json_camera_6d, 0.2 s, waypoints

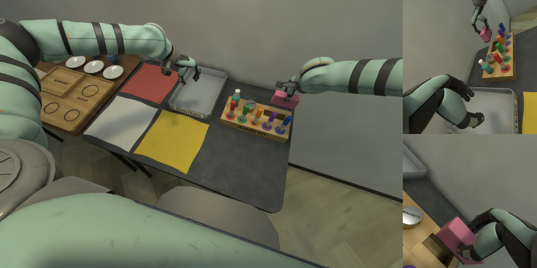R 324 -144 621, 1 50 87, 35 -81 47, 26, tips 12 19 104, 17 58 105, 4 58 105. L -44 -205 622, 2 50 87, -87 43 -23, 34, tips 12 -16 104, 17 -63 105, 3 -62 105. Base. Head 17 57. Camera 639, -1 -50 -87
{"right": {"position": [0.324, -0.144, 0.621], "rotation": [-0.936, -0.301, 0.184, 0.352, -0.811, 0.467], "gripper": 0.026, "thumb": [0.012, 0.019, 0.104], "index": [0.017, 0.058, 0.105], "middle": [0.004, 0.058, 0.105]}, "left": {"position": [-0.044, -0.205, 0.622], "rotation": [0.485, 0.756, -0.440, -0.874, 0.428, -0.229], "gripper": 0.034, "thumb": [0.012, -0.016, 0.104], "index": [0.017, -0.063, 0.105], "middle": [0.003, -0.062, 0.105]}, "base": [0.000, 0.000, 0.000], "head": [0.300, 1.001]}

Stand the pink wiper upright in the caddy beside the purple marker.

{"right": {"position": [0.324, -0.131, 0.642], "rotation": [-0.936, -0.300, 0.182, 0.351, -0.814, 0.464], "gripper": 0.011, "thumb": [0.013, 0.037, 0.099], "index": [0.017, 0.047, 0.102], "middle": [0.004, 0.051, 0.103]}, "left": {"position": [-0.044, -0.205, 0.622], "rotation": [0.485, 0.755, -0.441, -0.874, 0.428, -0.228], "gripper": 0.035, "thumb": [0.012, -0.015, 0.104], "index": [0.017, -0.064, 0.105], "middle": [0.003, -0.063, 0.105]}, "base": [0.000, 0.000, 0.000], "head": [0.300, 1.001]}
